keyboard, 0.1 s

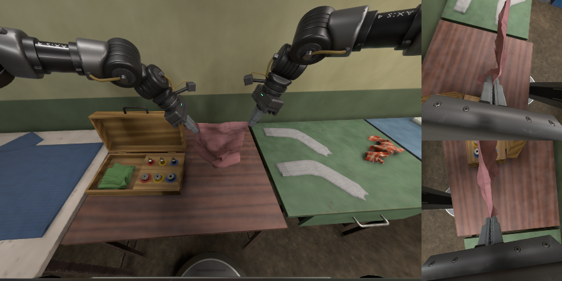R 152 319 414, -31 95 -4, -15 0 99, 1. L -59 342 404, 53 85 3, 5 1 -100, 2. Base. Head 0 45. Camera 632, 0 71 71, 100 0 0

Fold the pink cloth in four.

R> d4 f3 w1 e1 j1 x1 L> r3 j2 x2
